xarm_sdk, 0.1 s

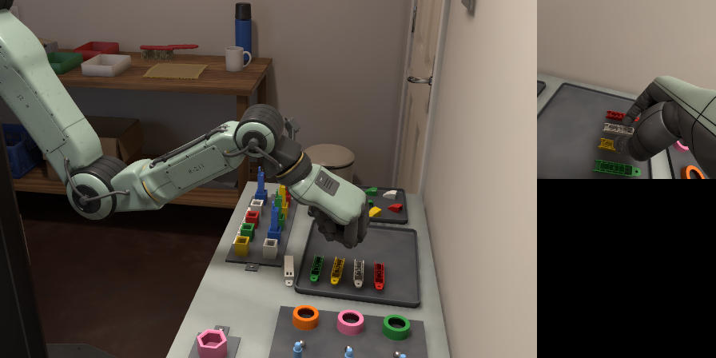R 707 205 84, -2 31 -95, 100 7 0, 11, tips 20 35 149, 20 77 150, 8 52 89, -13 48 80. Base. Camera 1019 -648 617, -43 80 -42, 88 48 1
arm.set_servo_cartesian([707.0, 204.6, 83.8, -180.0, -17.9, 93.8])
arm.set_gripper_position(78)
arm.move_thumb(20.0, 35.2, 148.7)
arm.move_index(20.5, 77.2, 150.4)
arm.move_middle(8.2, 52.5, 89.4)
arm.move_ring(-13.3, 48.4, 79.7)
base.move(0.0, 0.0, 0.0)

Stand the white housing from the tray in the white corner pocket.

arm.set_servo_cartesian([736.7, 199.7, 64.3, -180.0, -14.8, 105.8])
arm.move_thumb(19.9, 35.6, 148.8)
arm.move_index(20.3, 76.2, 150.3)
arm.move_middle(7.4, 52.4, 89.0)
arm.move_ring(-13.9, 48.9, 79.8)
